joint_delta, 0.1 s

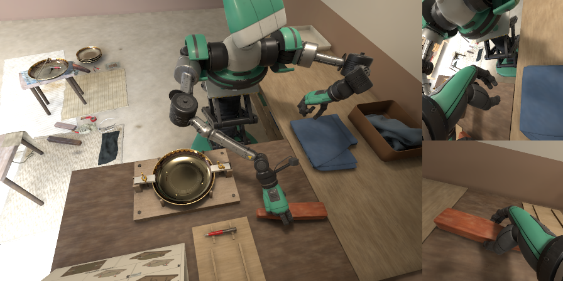R joints 103 20 -103 73 52 -39 92, 722 24 12, 15 44 -88, 98 -14 10, 44, tips 15 16 125, 23 76 125, 6 75 125, -10 43 56, -22 42 51. L joints 106 57 -69 105 127 -109 -83, 422 201 184, 13 7 -99, 78 60 14, 24, tips 15 -27 125, 24 -66 125, 6 -67 125, -10 -40 66, -21 -39 60. Torso joints 140. Base. Camera 929 -318 796, -59 14 -80, 20 98 2

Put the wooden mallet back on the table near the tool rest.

R488500500499480504513485t503535490i499483497m501485496r500500500l500500500 L500501500501500500501501t500500500m500501500r500500500l500500500 B500500500
